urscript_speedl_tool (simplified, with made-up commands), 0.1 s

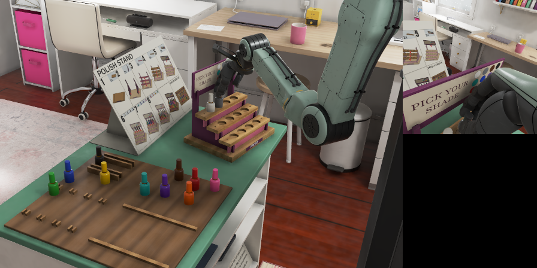R 76 626 1438, -37 92 10, 15 -5 99, 6, tips 20 43 148, 31 67 150, 8 69 150, -13 51 67. Base. Camera 803, 1 48 88, 100 -2 0

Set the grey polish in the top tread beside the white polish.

speedl(in_tool([-0.007, -0.001, 0.022, 0.00, 0.00, 0.00]), a=5)
rq_move(255)
set_thumb([0.000, 0.000, 0.000])
set_index([0.000, 0.000, 0.000])
set_middle([0.000, 0.000, 0.000])
set_ring([0.000, 0.000, 0.000])
set_base([0.000, 0.000, 0.00])
